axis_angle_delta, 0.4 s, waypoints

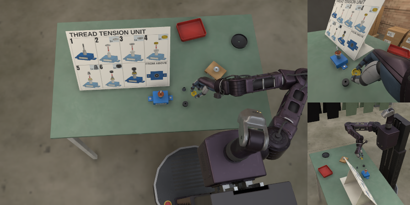R 358 30 99, -21 53 -83, 93 37 0, 9, tips 12 24 105, 13 55 106, 6 36 57, -8 34 51, -18 34 46. Base. Camera -66 281 1278, 33 -6 -94, -15 -99 0

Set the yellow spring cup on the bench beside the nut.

position: 0.0 -0.1 -4.4; rotation: -0.99 0.15 0.05 0.1; gripper: 0.0; thumb: 0.0 0.8 -0.2; index: 0.1 -0.8 -0.1; middle: 0.0 0.0 0.0; little: 0.0 0.0 0.0
base: 0.0 0.0 0.0
